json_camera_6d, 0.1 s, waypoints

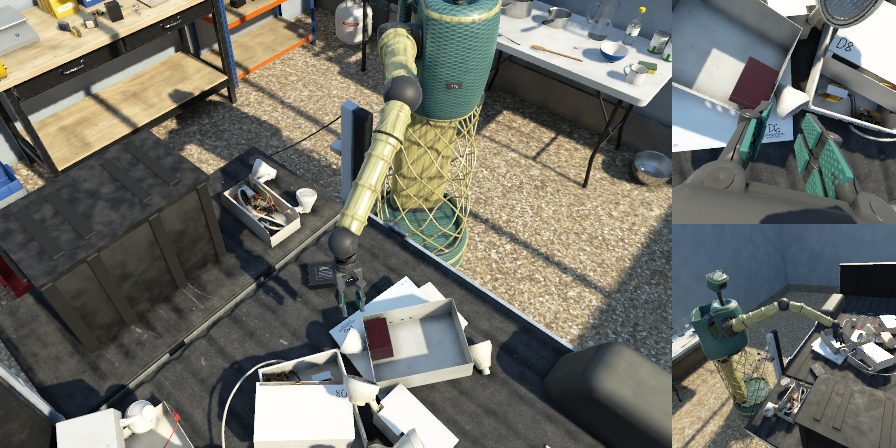R 46 246 1581, 12 84 52, -96 24 -16, 42. Camera 1597, -1 -65 -76
{"arm": {"position": [0.046, 0.246, 1.581], "rotation": [0.259, 0.483, -0.836, -0.959, 0.235, -0.161], "gripper": 0.042}}

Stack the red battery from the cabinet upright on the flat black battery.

{"arm": {"position": [0.087, 0.259, 1.558], "rotation": [0.110, 0.461, -0.880, -0.976, 0.219, -0.007], "gripper": 0.041}}
